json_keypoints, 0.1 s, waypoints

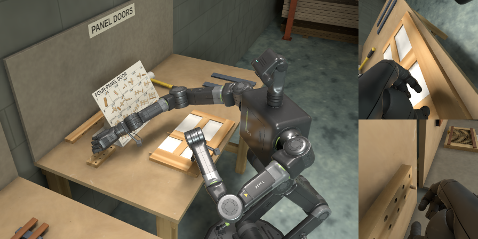R 726 -315 55, 57 -58 -58, 71 71 0, 11, tips 17 28 106, 18 65 107, 7 43 74, -10 40 66, -21 39 60. L 311 -95 67, 19 -19 -96, 71 71 0, 14, tips 15 -26 124, 15 -68 125, 6 -43 74, -10 -40 66, -22 -39 60. Base. Camera 774 1025 1100, -27 -78 -57, -95 32 1
{"right": {"points": [656.9, -245.8, 124.5, 715.0, -326.2, 55.2, 736.7, -304.4, 55.0], "thumb": [17.3, 28.4, 106.0], "index": [17.5, 65.0, 107.5], "middle": [6.6, 43.2, 74.1], "ring": [-9.7, 40.3, 66.1], "little": [-21.2, 38.7, 59.8]}, "left": {"points": [288.8, -72.3, 182.3, 323.5, -82.9, 66.6, 299.3, -107.2, 66.6], "thumb": [14.8, -26.2, 124.2], "index": [15.4, -67.7, 125.3], "middle": [6.5, -43.4, 74.2], "ring": [-9.8, -40.2, 66.1], "little": [-21.6, -39.4, 60.0]}, "base": [0.0, 0.0, 0.000]}

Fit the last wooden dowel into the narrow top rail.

{"right": {"points": [679.5, -224.0, 147.8, 737.2, -305.0, 78.8, 759.8, -282.6, 78.6], "thumb": [17.3, 28.2, 106.3], "index": [17.3, 65.7, 107.4], "middle": [6.6, 43.3, 74.3], "ring": [-9.9, 40.7, 64.7], "little": [-21.0, 38.7, 60.0]}, "left": {"points": [289.3, -71.5, 182.3, 323.7, -82.9, 66.6, 299.4, -107.1, 66.8], "thumb": [14.4, -26.0, 124.1], "index": [14.9, -68.5, 125.3], "middle": [6.4, -43.4, 74.3], "little": [-21.5, -39.4, 60.1]}, "base": [-0.2, -0.1, 0.000]}
